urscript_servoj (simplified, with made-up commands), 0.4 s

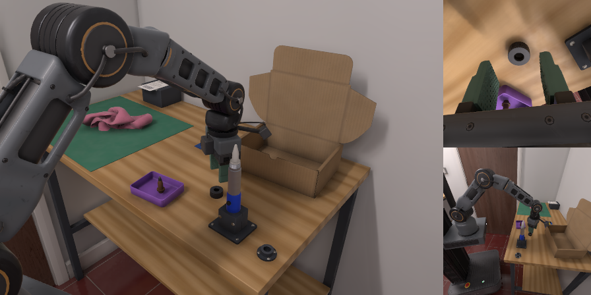R joints 16 37 86 0 57 -148, 560 -144 71, 0 0 -100, -74 -67 0, 50. Torso joints 424. Camera -78 -387 510, 82 31 -48, 36 -93 1
servoj([0.2801, 0.6543, 1.4987, -0.0019, 0.9884, -2.5837])
rq_move(118)
set_torso([0.424])

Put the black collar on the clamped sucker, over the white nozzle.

servoj([0.2803, 0.6644, 1.5061, -0.0011, 0.9685, -2.5830])
